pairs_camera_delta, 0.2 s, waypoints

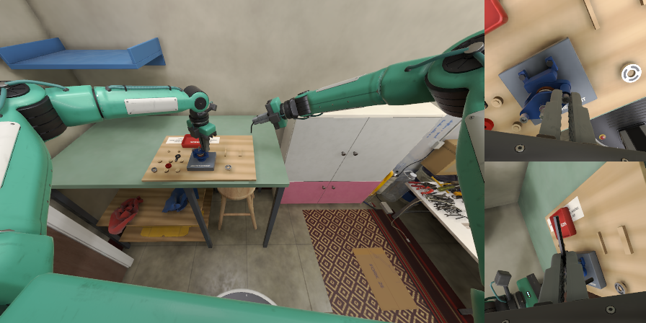R 59 -175 694, -82 15 56, 47 74 49, 4. L -155 -58 681, 0 72 70, 80 42 -43, 9. Camera 536, 0 -72 -70

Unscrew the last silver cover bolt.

R: position x=+0 y=+0 z=+0 grip=-4 | L: position x=+0 y=+0 z=+1 rotation rx=-0.1 ry=-22.6 rz=-22.0 grip=-2
